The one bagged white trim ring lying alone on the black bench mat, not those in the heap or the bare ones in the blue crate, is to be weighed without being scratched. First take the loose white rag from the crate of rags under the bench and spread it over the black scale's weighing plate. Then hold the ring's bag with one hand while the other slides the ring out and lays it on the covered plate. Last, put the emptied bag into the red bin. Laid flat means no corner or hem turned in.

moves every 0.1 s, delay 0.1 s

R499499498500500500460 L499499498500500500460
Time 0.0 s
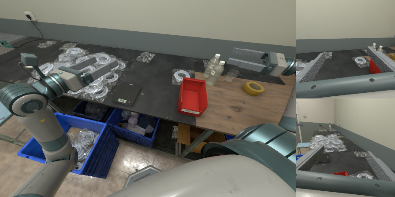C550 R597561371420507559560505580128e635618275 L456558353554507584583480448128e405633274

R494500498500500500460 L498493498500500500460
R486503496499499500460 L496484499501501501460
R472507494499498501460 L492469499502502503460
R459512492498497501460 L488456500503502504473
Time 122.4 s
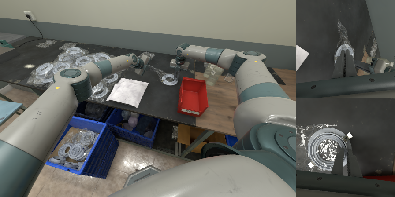C550 R559646427505599511591500459010e605563351 L514624429561562550548421539002e434564321

R499499498500500500497
R499499498500500500497
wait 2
R502494498499500499497
R504490498
R509488498 L495494498
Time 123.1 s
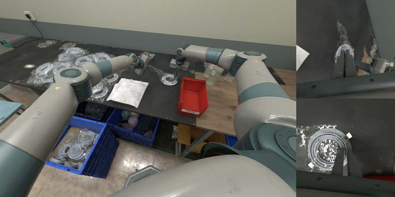C550 R559646427505599511591500458010e605562351 L514624429561562550548421539002e434564321

R513490498500500500497 L490490498
R516492498 L486486498
R518494498 L486485497
R518495498500500500504 L485485497
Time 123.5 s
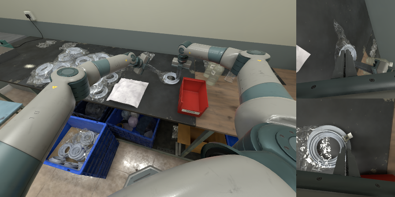C550 R564643427505599511591500458004e608561349 L511621429561562550548421539002e430561320

R518496498 L486486497
R518496498 L485485498
R518496498 L486485498
R518496498 L486484497
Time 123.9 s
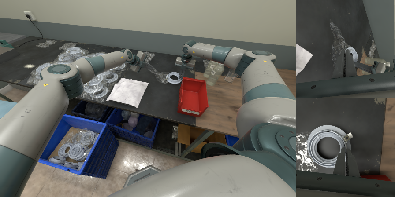C550 R570642427505599510591500458004e612561347 L507617429561562550548421539002e426558320

R519496498 L487484497
R518496498 L487483497
R516496498e503497499 L488481497
R511497498 L487477496
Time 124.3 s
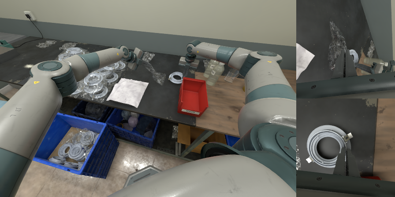C550 R576641427505599510591500458004e615560345 L502612429561562550548421539002e422555320

L486472496
L486468495
R499497499 L487466494
L488465494
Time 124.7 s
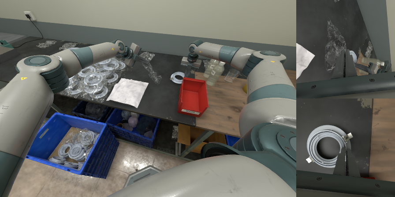C550 R579641427505599510591500458004e615560345 L498603428561562550548421539002e417548319

L489464495
L490464494
L490465494
L491469495
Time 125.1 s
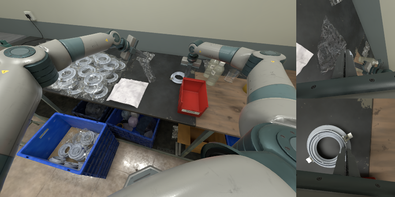C550 R579641427505599510591500458004e615559345 L495592427561562550548421539002e413541317

L492474495
L494483497
hold
L499497498
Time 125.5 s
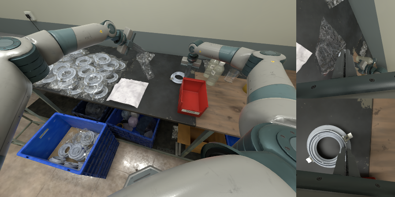C550 R579641427505599510591500458004e615560345 L492584426561562550548421539002e411537316

hold
hold
hold
hold
L499499498
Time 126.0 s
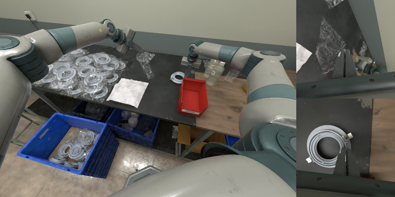C550 R578641427505599510591500458004e615559345 L492584426561562550548421539002e411537316

hold
hold
hold
hold
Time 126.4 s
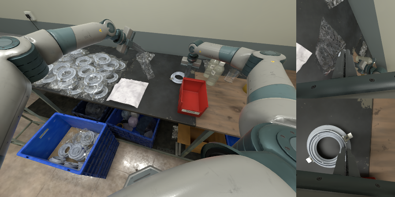C550 R579641427505599510591500458004e615559345 L492584426561562550548421539002e412537316

hold
hold
hold
R491494499500499500500 L491494498500499500500
R483490500499498501500 L482488498500497500500
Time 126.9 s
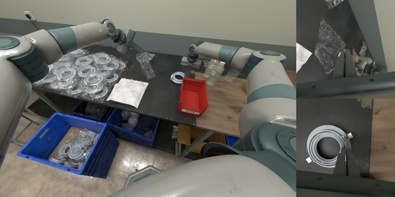C550 R578641427505599510591499459004e615559345 L492584426561562550548421539002e411537316

R472485502498497501500 L469480499500495500500
R465482502497497502500 L461474498500494500500
R461481501497496502500 L454472498500494499500
R460482500498495502500 L452471498500493499500
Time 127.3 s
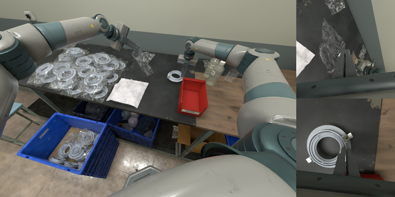C550 R568636428503600507592500462004e609558349 L480577427557562554545421542002e404532313

R457483497498495501500 L451473497500493500500
R454484495499494501500 L450474496500492500500
R450485490499493501500 L449475495500492500500
R447487487499493501500 L448477494500491500500
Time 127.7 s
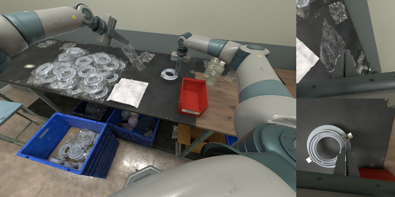C550 R553631427502600506595500468004e602557353 L464568426553561559541421546002e395526307

R446488485500492501500 L447479494500491500500
R445489484500492500500e470495514 L446482493500491500500
R446489484500492500500 L445483493500491500500
R446490483500492500500 L446486491499491500500
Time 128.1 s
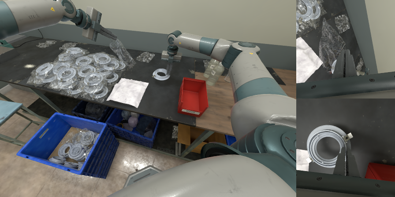C550 R535628422501600506597500477004e594555357 L446562425546561564536421550002e386520301

R446492482500492501500 L446486491500491500500
R446494480500492501500 L449488491500491500500
R447496479500492501500 L457490492500492500500
R447497478500491500500 L467492493500494500500
